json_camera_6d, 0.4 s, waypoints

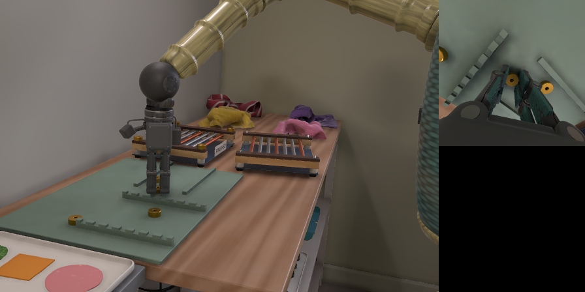R -140 85 1012, -5 97 25, -15 -25 96, 23. Base. Camera 366, 5 -97 -24
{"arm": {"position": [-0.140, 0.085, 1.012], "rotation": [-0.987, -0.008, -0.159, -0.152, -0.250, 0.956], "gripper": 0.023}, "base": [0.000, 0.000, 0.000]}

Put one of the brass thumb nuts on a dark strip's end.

{"arm": {"position": [-0.133, 0.028, 1.008], "rotation": [-0.979, 0.002, -0.203, -0.197, -0.250, 0.948], "gripper": 0.015}, "base": [0.000, 0.000, 0.000]}
